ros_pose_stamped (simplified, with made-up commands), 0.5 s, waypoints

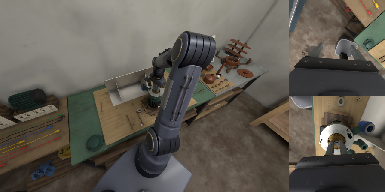R 320 -489 216, 0 0 -100, 100 -9 0, 18. L 435 401 323, 0 -1 -100, 26 -96 1, 92. Base. Head -46 52. Camera 23 -53 793, 43 -45 -78, -72 -69 0
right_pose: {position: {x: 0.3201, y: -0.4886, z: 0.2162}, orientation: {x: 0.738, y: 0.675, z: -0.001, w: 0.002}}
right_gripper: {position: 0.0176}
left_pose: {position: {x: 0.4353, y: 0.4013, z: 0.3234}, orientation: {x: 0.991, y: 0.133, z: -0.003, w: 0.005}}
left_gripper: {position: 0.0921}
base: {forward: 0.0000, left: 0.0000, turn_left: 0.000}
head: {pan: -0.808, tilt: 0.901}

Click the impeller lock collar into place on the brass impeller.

right_pose: {position: {x: 0.3201, y: -0.4886, z: 0.2182}, orientation: {x: 0.736, y: 0.677, z: -0.002, w: 0.000}}
right_gripper: {position: 0.0004}
left_pose: {position: {x: 0.4361, y: 0.3998, z: 0.3242}, orientation: {x: 0.991, y: 0.133, z: -0.003, w: 0.004}}
base: {forward: 0.0001, left: -0.0008, turn_left: 0.001}
